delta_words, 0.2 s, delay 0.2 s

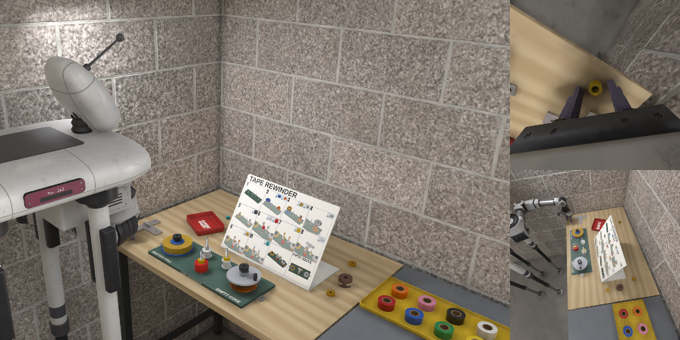R -473 980 1757, 0 100 0, -100 0 -4, 46. Base. Camera 996, 1 36 93, 100 -3 0

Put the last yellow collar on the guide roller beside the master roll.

R down 2 tipaway 0 close 46 B500500500
